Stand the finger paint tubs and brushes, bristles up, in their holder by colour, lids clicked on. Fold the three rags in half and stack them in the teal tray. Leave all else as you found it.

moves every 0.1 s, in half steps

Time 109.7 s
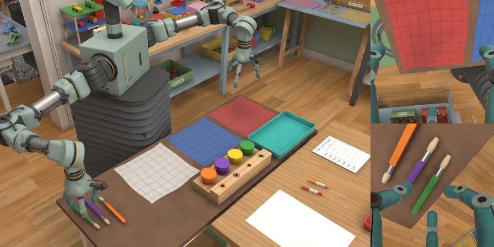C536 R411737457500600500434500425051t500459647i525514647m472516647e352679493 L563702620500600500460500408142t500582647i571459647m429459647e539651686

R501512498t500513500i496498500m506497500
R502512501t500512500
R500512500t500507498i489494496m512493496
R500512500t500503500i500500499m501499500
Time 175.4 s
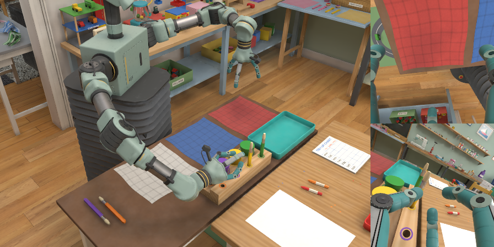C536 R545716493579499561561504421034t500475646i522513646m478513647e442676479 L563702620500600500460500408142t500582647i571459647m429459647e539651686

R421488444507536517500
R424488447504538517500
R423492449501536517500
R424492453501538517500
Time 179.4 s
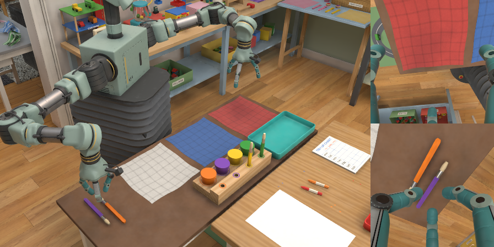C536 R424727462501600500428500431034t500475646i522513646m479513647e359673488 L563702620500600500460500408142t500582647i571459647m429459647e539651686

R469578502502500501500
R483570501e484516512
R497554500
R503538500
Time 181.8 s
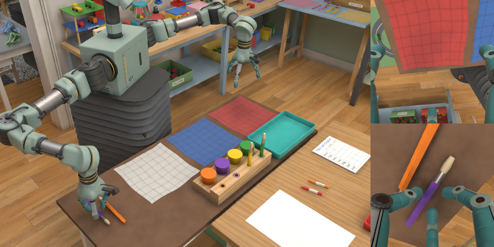C536 R419746462500600500428500431034t500475646i522513646m479513647e357675490 L563702620500600500460500408142t500582647i571459647m429459647e539651686

R502518501
R503518500
R503516500
R502510501
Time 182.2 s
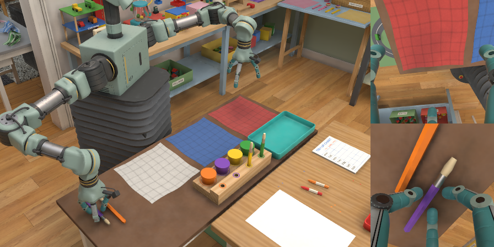C536 R419749461500600500428500431034t500475646i522513646m479513647e357675489 L563702620500600500460500408142t500582647i571459647m429459647e539651686

hold
hold
hold
Rt500504500i497498500m503498500
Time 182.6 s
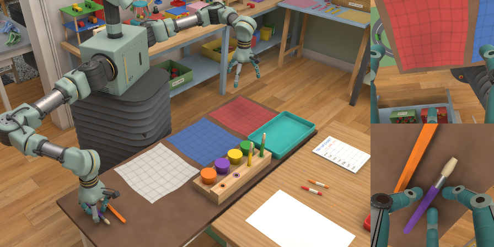C536 R419750462500600500428500431033t500475646i522513646m479512647e357675489 L563702620500600500460500408142t500582647i571459647m429459647e539651686

Rt500505500i496498500m504497500
Ri496498500m504497500
R504502501t500505500i496498500m505497500
Rt500505500i496497500m505497500
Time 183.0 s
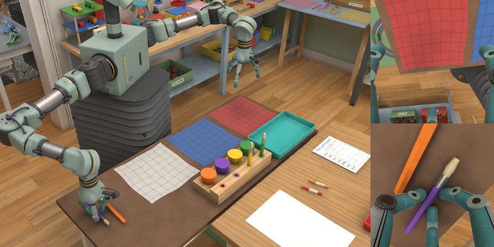C536 R419750462500600500428500431024t500482647i517510647m482511647e357675489 L563702620500600500460500408142t500582647i571459647m429459647e539651686

Rt500505500i496497500m505497500
Rt500499500i496497500m506496499
Ri495497500
Ri494496499m507495498
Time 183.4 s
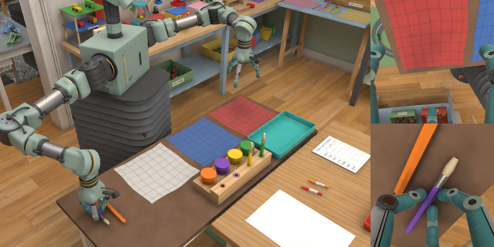C536 R419750462500600500428500431020t500481647i514509647m484510647e357675489 L563702620500600500460500408142t500582647i571459647m429459647e539651686

Ri499498499m506496499
Rm503498500
Rt500508497i492493496m506496496
Rt500514493i484489490m514491491
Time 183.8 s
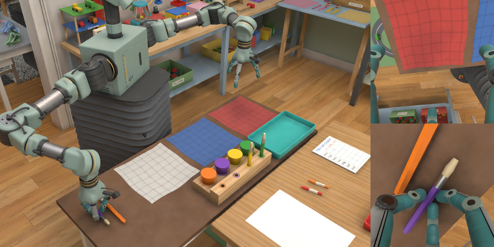C536 R419750462500600500428500431013t500481647i510507646m490507646e357675489 L563702620500600500460500408142t500582647i571459647m429459647e539651686

Rt500519491i479487486m519488487
hold
R502500501
Ri486489490
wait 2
R502496501
R502490501
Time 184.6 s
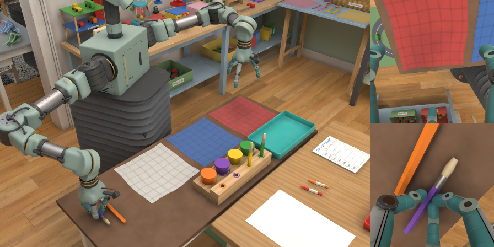C536 R419750462500600500428500431007t500482646i505506643m494506643e357675489 L563702620500600500460500408142t500582647i571459647m429459647e539651686

R502484501
R502482501
R503482503
R504482501e499506502
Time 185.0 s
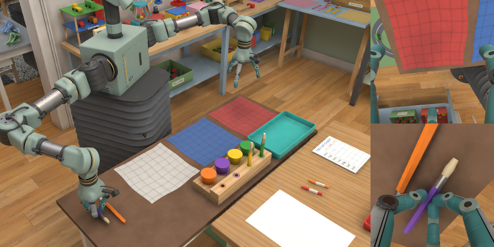C536 R419747462500600500428500431007t500482646i505506644m494506643e357675489 L563702620500600500460500408142t500582647i571459647m429459647e539651686

R504482501
R503484500
hold
R502494501
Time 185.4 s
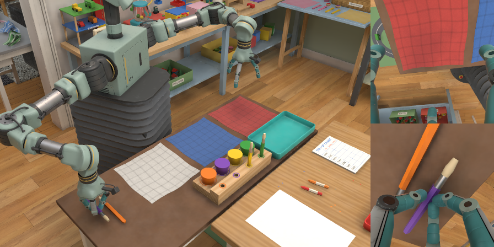C536 R419745462500600500428500431007t500482646i505506644m494506643e357676490 L563702620500600500460500408142t500582647i571459647m429459647e539651686

hold
hold
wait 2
Re503484497
Re504474495
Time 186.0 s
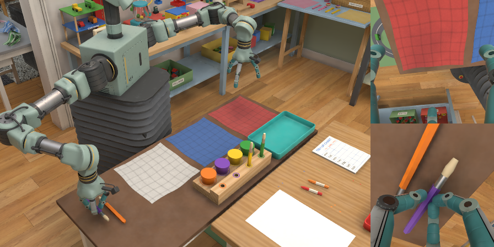C536 R419744462500600500428500431007t500482646i505506644m494506643e357675490 L563702620500600500460500408142t500582647i571459647m429459647e539651686

Re504466495
Re504466495 Le501496493
Re504468498
Re505468497 Le500496494
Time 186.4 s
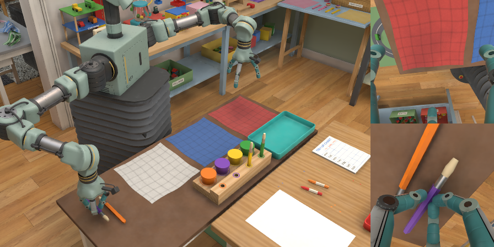C536 R419745462500600500428500431007t500483646i505506644m494506643e357669489 L563703620500600500460500408142t500582647i571459647m429459647e539651686

Re508470497
Re508468497
Re508472497
Re507466498
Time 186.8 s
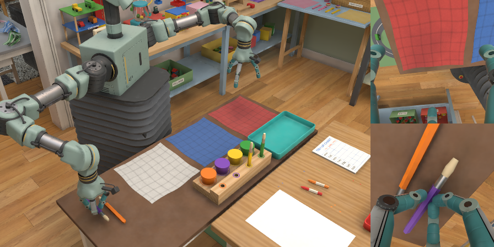C536 R419745462500600500428500431007t500483646i505506644m494506643e359664488 L563702620500600500460500408142t500582647i571459647m429459647e539651686

Re511468496
Re510466498
Re510468498
Re514470496
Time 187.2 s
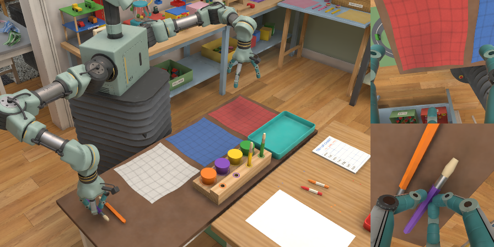C536 R419745462500600500428500431007t500483646i505506644m494506643e361658488 L563702620500600500460500408142t500582647i571459647m429459647e539651686

Re514470496
Re517470496
Re515466498
Re518466497
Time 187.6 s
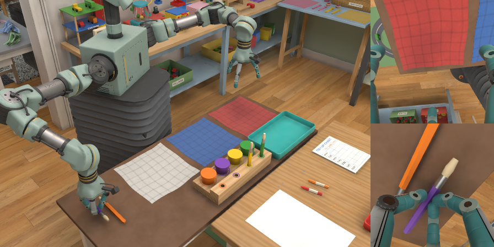C536 R419745462500600500428500431007t500483646i505506644m494506643e363653487 L563703620500600500460500408142t500582647i571459647m429459647e539651686

Re522466496
Re525466495
Re525466495
Re527464497
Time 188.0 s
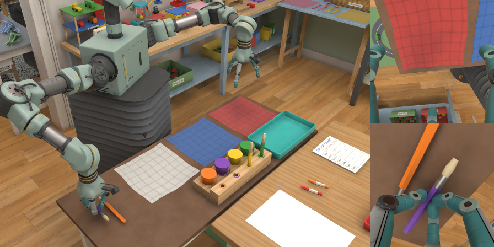C536 R419745462500600500428500431007t500483646i505506644m494506643e367646486 L563702620500600500460500408142t500582647i571459647m429459647e539651686

R502488501
R503470503e509464508
R507442501
R513420503
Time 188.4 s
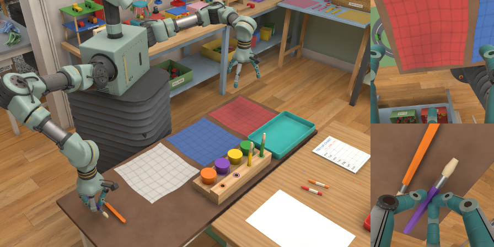C536 R419739461500600500428500431007t500483646i505506644m494506643e370640488 L563702620500600500460500408142t500582647i571459647m429459647e539651686

R524406503
R540402503500500500500
R548416500495498496500
R551438494487496491500
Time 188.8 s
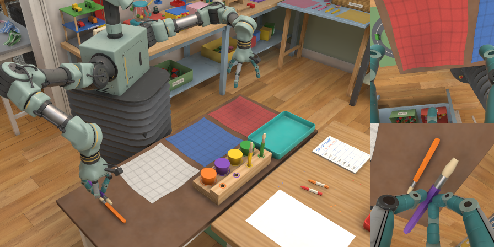C536 R425723462501600499428500430007t500483646i505506644m494506643e370632491 L563702620500600500460500408142t500582647i571459647m429459647e539651686

R545460488479492484500
R541474483473490479500
R541482483471490475500
R544486483470490474500
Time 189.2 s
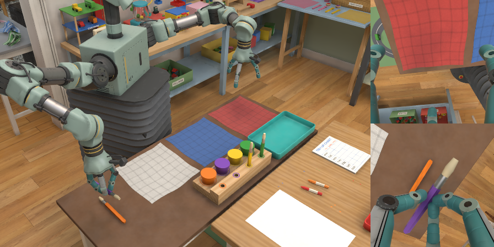C536 R432719459512598486432497427007t500483646i505506644m494506643e368631493 L563702620500600500460500408142t500582647i571459647m429459647e539651686

R547486483471490472500
R550484482473488474500
R551484484474488472500
R556484485475490471500
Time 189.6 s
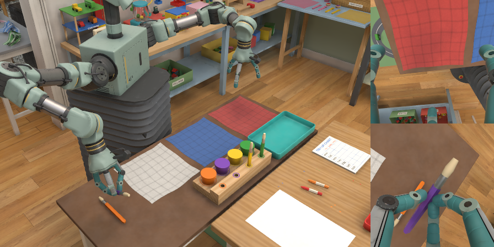C536 R441716454531590470436496423007t500483646i505506644m494506643e364633494 L563702620500600500460500408142t500582647i571459647m429459647e539651686

R557484486477490469500
R561484487479490466500
R563484489482488466500
R566486491483488464500
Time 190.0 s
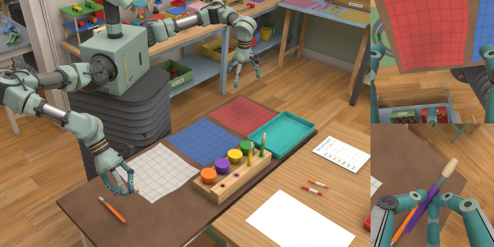C536 R452713452550578462441499420007t500483646i505506644m494506643e361639493 L563702620500600500460500408142t500582647i571459647m429459647e539651686

R569486494485486466500
R569486497486486464500
R572486499489484464500
R572488502492484464500
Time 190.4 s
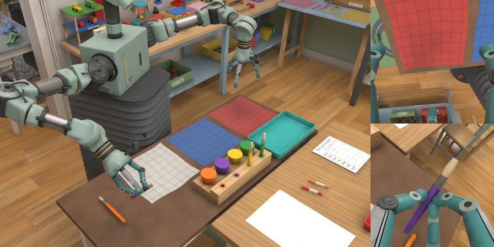C536 R464710451568563462448504415007t500483646i505506644m494506643e360648490 L563702620500600500460500408142t500582647i571459647m429459647e539651686

R574490503493482465500
R574490506495480466500
R574490509496478468500
R575490515499476467500
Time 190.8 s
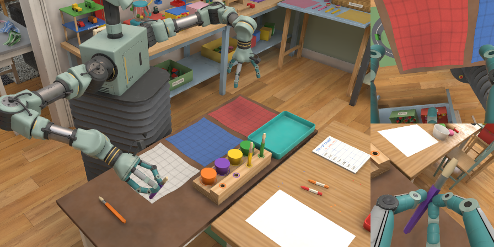C536 R476708452583546469460511409007t500483646i505506644m494506643e363658486 L563702620500600500460500408142t500582647i571459647m429459647e539651686

R575492518501476469500
R575494520501474469500
R571494519500474473500
R565496520500474476500
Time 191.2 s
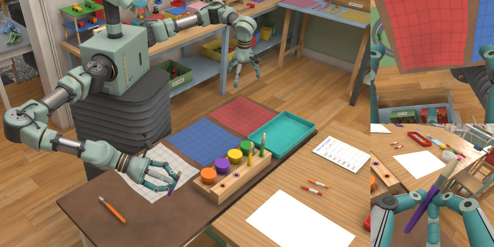C536 R489706455594531483477517404007t500483646i505506644m494506643e369667482 L563702620500600500460500408142t500582647i571459647m429459647e539651686

R557496520501476480500
R560496523501476480500
R564494527501472480500
R570496529500470479500
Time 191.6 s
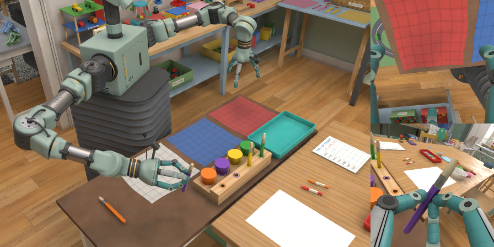C536 R498705459598521496492519402007t500483646i505506644m494506643e377671479 L563702620500600500460500408142t500582647i571459647m429459647e539651686

R572498533500466479500
R572502536500466479500e582512476
R571500538500464482500e587508480
R571498540499464483500
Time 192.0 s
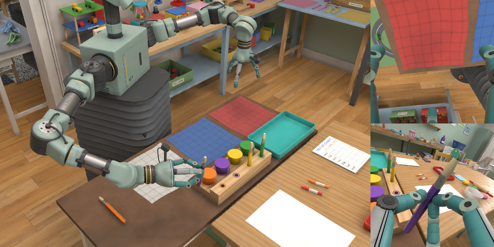C536 R511705466598507519517519403007t500483646i505506644m494506643e390673475 L563702620500600500460500408142t500582647i571459647m429459647e539651686

R570500542496464486500
R570502545495464485500
R570502545493462486500
R570502548492462488500
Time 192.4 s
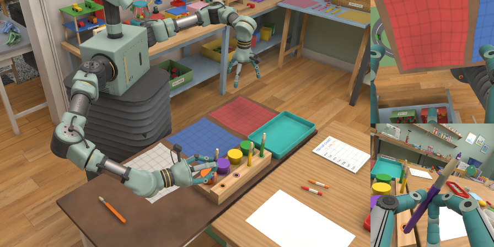C536 R521705473593501537537514408007t500483646i505506644m494506643e407676473 L563702620500600500460500408142t500582647i571459647m429459647e539651686

R570502550491462489500
R570504553489464491500
R570502556488464492500
R569506555487466494500
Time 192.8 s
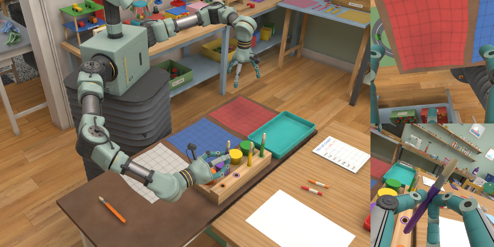C536 R532705482582498557557506418007t500483646i505506644m494506643e426679475 L563702620500600500460500408142t500582647i571459647m429459647e539651686

R566510555487470494500
R557520550490478496500
R547528544494488498500
R534532535
